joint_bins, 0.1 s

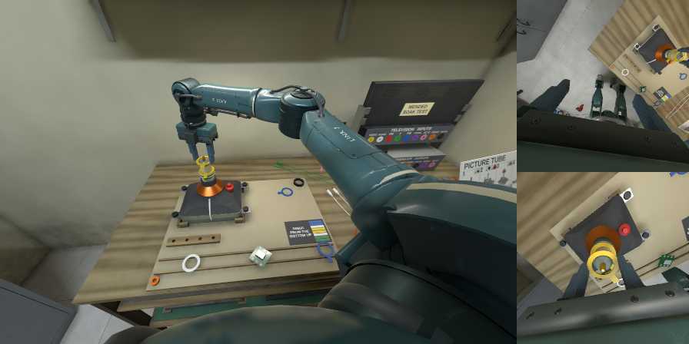R joints 97 21 -95 55 -84 91 84, 606 -171 254, 1 0 -100, -76 -64 -1, 50. L joints 146 11 -139 47 -31 108 -159, 500 182 565, 0 0 -100, 0 -100 0, 110. Torso joints 422. Base. Head -34 39. Camera 100 -49 582, 64 -44 -62, -57 -82 0

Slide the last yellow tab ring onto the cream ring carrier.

125 128 127 129 127 125 128 113 128 128 128 128 128 128 128 255 128 128 128 128 128 128
